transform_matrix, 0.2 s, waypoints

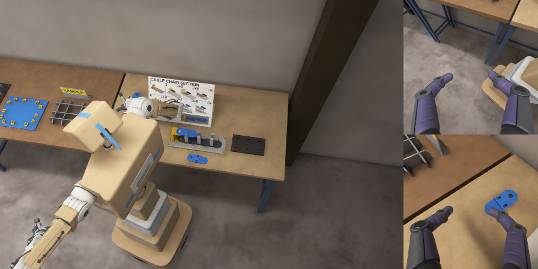R 351 -475 100, 59 -27 -76, -41 -91 0, 68, tips 0 -43 145, 0 42 146. L 279 362 190, 48 -49 -72, -72 -70 0, 68, tips 0 43 146, 0 -42 147. Base. Camera -652 439 1895, 22 -45 -87, -91 -42 -1
right matrix: 0.696 -0.412 0.588 0.351 -0.315 -0.911 -0.266 -0.475 0.645 0.000 -0.764 0.100; gripper: 0.068; thumb: 0.000 -0.043 0.145; index: 0.000 0.042 0.146
left matrix: 0.507 -0.715 0.481 0.279 -0.517 -0.699 -0.495 0.362 0.690 0.003 -0.724 0.190; gripper: 0.068; thumb: 0.000 0.043 0.146; index: 0.000 -0.042 0.147
base: 0.000 0.000 0.000

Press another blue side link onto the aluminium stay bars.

right matrix: 0.637 -0.560 0.530 0.347 -0.423 -0.828 -0.367 -0.490 0.644 0.010 -0.765 0.093; gripper: 0.069
left matrix: 0.507 -0.715 0.481 0.279 -0.516 -0.699 -0.496 0.362 0.690 0.003 -0.723 0.190; gripper: 0.069; index: 0.000 -0.043 0.146
